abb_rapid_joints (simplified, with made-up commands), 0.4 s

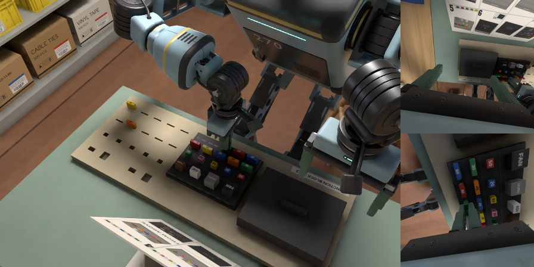R joints 132 9 -98 100 97 -82 -6, 441 31 68, 0 0 -100, 99 11 0, 8. L joints 154 47 -97 80 108 -108 35, 555 332 285, 0 0 -100, 0 -100 0, 110. Torso joints 297. Camera 941 368 819, -49 -42 -76, -61 79 -3
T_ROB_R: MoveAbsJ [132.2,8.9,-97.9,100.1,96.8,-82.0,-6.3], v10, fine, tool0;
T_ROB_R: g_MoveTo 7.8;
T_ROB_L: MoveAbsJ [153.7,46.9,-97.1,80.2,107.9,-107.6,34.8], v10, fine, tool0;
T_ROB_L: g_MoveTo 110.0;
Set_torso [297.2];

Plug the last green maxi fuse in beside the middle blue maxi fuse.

T_ROB_R: MoveAbsJ [131.2,8.8,-98.6,100.1,95.7,-81.3,-6.1], v30, fine, tool0;
T_ROB_R: g_MoveTo 0.0;
T_ROB_L: MoveAbsJ [153.6,46.9,-97.1,80.1,107.9,-107.6,34.8], v10, fine, tool0;
